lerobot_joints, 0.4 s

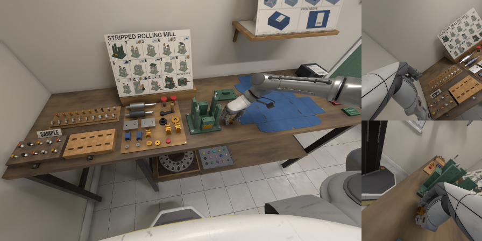R joints 54 74 -71 100 121 -55 -76, 544 -346 13, 0 0 -100, -8 100 0, 18, tips 16 36 133, 24 69 135, 6 69 135, -11 69 132. L joints -2 90 48 122 95 -97 32, 435 516 446, 0 0 -100, -100 0 0, 104, tips 9 10 133, 25 -112 135, 6 -113 135, -11 -113 131. Torso joints 717. Base. Head -9 51. Camera 129 -12 601, 61 -10 -78, -16 -99 0
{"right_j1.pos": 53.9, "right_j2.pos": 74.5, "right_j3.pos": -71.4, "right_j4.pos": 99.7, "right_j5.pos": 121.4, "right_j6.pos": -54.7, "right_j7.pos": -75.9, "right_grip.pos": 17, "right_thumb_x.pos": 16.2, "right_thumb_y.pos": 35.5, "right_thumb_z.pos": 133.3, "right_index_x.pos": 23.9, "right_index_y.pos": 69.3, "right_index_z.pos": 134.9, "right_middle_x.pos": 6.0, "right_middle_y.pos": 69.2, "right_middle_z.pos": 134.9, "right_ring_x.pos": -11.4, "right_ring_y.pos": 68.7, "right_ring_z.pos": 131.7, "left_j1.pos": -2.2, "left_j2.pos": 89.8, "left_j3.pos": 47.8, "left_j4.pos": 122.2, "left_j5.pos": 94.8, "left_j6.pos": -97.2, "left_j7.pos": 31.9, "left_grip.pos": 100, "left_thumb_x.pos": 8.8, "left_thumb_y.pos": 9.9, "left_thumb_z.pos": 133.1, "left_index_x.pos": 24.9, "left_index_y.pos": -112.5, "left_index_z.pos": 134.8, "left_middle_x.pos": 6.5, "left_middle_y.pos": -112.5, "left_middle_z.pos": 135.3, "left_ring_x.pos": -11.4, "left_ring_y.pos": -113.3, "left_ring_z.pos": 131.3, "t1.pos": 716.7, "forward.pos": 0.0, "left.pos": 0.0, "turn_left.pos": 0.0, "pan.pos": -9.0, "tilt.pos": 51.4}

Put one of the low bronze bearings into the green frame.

{"right_j1.pos": 59.1, "right_j2.pos": 79.5, "right_j3.pos": -69.7, "right_j4.pos": 104.1, "right_j5.pos": 124.5, "right_j6.pos": -58.6, "right_j7.pos": -72.0, "right_grip.pos": 3, "right_thumb_x.pos": 17.1, "right_thumb_y.pos": 59.5, "right_thumb_z.pos": 124.3, "right_index_x.pos": 22.8, "right_index_y.pos": 54.5, "right_index_z.pos": 129.6, "right_middle_x.pos": 6.1, "right_middle_y.pos": 62.4, "right_middle_z.pos": 131.8, "right_ring_x.pos": -11.2, "right_ring_y.pos": 64.5, "right_ring_z.pos": 130.1, "left_j1.pos": -2.3, "left_j2.pos": 89.5, "left_j3.pos": 47.8, "left_j4.pos": 122.4, "left_j5.pos": 94.7, "left_j6.pos": -97.2, "left_j7.pos": 31.9, "left_grip.pos": 100, "left_thumb_x.pos": 8.8, "left_thumb_y.pos": 9.9, "left_thumb_z.pos": 133.1, "left_index_x.pos": 24.9, "left_index_y.pos": -112.5, "left_index_z.pos": 134.8, "left_middle_x.pos": 6.5, "left_middle_y.pos": -112.5, "left_middle_z.pos": 135.3, "left_ring_x.pos": -11.4, "left_ring_y.pos": -113.3, "left_ring_z.pos": 131.3, "t1.pos": 718.3, "forward.pos": -0.2, "left.pos": -0.1, "turn_left.pos": 0.0, "pan.pos": -9.0, "tilt.pos": 51.4}
